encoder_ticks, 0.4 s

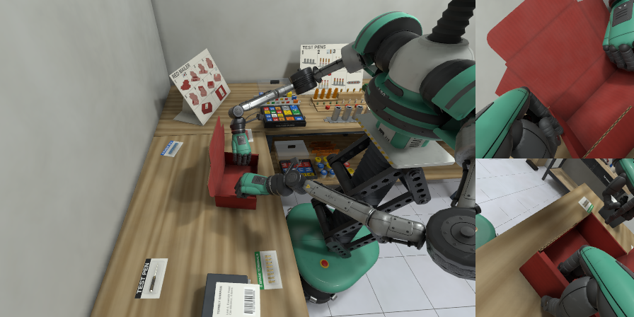R joints 50 24 -55 59 88 -74 -83, 504 -103 27, 0 -1 -100, -18 98 -1, 5, tips 17 29 125, 22 51 126, 4 46 125, -12 46 121, -27 49 109. L joints 59 53 -88 105 9 -31 67, 524 114 93, 30 -15 -94, -85 41 -34, 0, tips 21 -44 80, 17 -48 125, 6 -44 74, -10 -40 66, -22 -39 60. Torso joints 342. Base. Camera 565 583 713, -3 -72 -69, -100 5 -1
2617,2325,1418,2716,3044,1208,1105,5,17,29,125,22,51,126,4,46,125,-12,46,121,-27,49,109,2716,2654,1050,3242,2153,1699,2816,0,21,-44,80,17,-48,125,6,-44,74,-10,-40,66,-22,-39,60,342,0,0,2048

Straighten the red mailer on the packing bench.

2619,2321,1418,2709,3043,1207,1101,0,15,39,122,21,48,124,4,43,123,-12,45,121,-27,49,109,2702,2614,1051,3162,2149,1751,2803,0,21,-45,81,17,-48,125,6,-44,74,-10,-40,66,-22,-39,59,342,0,0,2048
